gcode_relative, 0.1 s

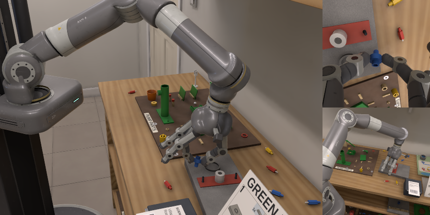R 632 5 92, -23 -4 -97, -92 -33 23, 19, tips 0 -23 176, 30 97 175, 0 19 178, -30 106 172. Camera 818 -793 675, -31 83 -46, 94 35 0

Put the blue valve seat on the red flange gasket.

G91 G1 X14.8 Y-1.4 Z2.7 A4.9 B-0.3 C3.7 S4.1
